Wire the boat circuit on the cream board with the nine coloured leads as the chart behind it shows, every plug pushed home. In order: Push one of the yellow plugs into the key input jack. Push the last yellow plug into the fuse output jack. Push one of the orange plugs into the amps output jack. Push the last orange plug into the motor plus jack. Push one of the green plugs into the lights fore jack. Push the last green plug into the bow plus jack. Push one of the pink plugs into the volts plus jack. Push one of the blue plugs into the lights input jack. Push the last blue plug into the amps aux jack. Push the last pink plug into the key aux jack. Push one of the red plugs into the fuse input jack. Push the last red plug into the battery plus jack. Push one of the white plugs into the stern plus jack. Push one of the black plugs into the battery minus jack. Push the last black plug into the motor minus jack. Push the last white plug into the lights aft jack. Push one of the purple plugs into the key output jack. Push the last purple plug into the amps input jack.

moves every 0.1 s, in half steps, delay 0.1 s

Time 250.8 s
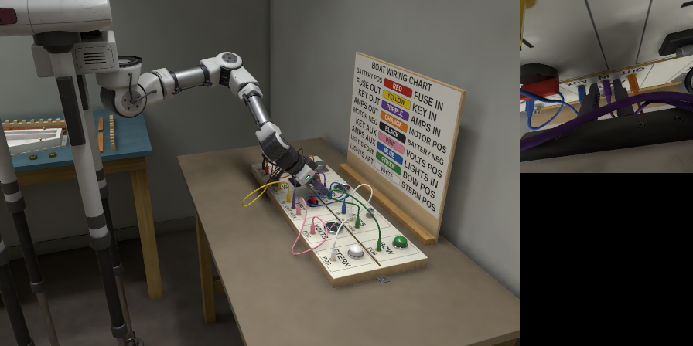C526 R547667560567571521470500595023e471584621

R488488497
R478474494e495476502
R473460492499500502500e492468503
R471438491498500504500e486454507
R476422491498500508500e480442508
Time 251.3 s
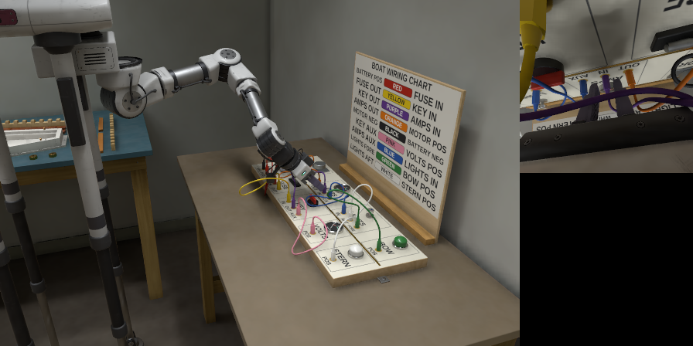C526 R543662559567572521470500595023e470580621

R481412493497500512500e476436508
R485412495497500512500e474438508
R490430497496500509500
R495454497497500507500
R499480497
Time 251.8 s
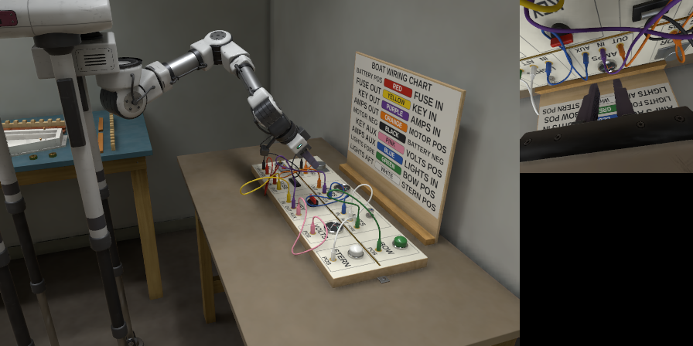C526 R538642558561577519470500595023e465566623

hold
R500500500
hold
hold
R496492500
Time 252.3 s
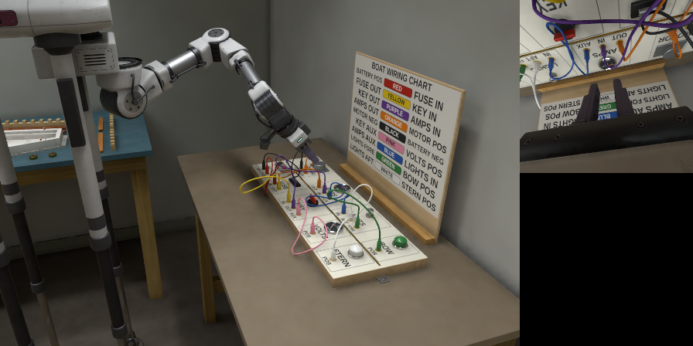C526 R538639557559578518470500595023e464565624

R490480497500500504540e497504507
R479458492498500508540e492502512
R467442486497500512540e490508517
R451432481496500513540e487496514
R438434477495500515540e486482507
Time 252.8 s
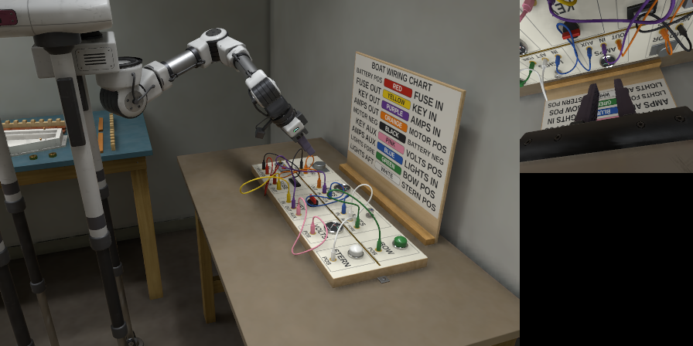C526 R533630555555582517470500595032e462565626

R424444468496500518530e494492504
R412456462495500520500e504512502
R403466458495500520500e506506496
R401470457493500519500e504490491
R406474460494500517500e504484487
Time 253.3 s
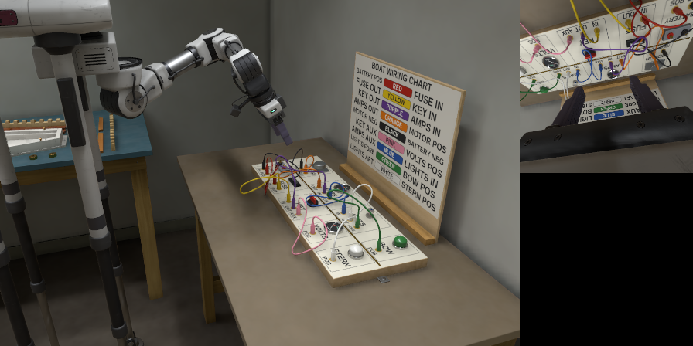C526 R513618547542590513470500595070e461565627

R422478465496500513500
R445486476497500510500
R466492484498500508500
R484498492
hold
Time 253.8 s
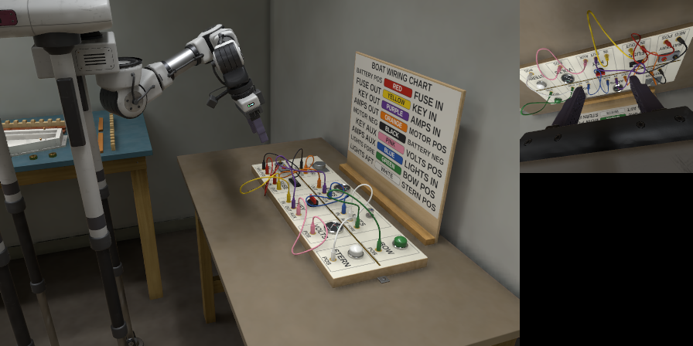C526 R498613541533594510470500595070e462562624

hold
hold
hold
hold
hold
